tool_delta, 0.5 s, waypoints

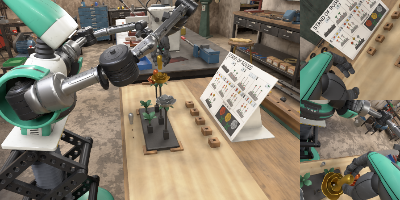R 30 263 911, 1 100 0, -80 1 60, 16, tips 15 32 124, 24 64 126, 6 63 125, -11 43 56, -22 42 51. L 42 383 1228, 0 100 0, -96 0 29, 30, tips 15 -24 124, 23 -69 125, 6 -69 125, -10 -40 66, -21 -39 60. Base. Camera 598, -2 44 90, 100 4 0

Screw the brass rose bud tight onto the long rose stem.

R499501528500500500485t503514496i498492497m500494498r500500500l501499501 L500500500500500500501t500500500i500501499m500500500r500500500l500500500 B500500500
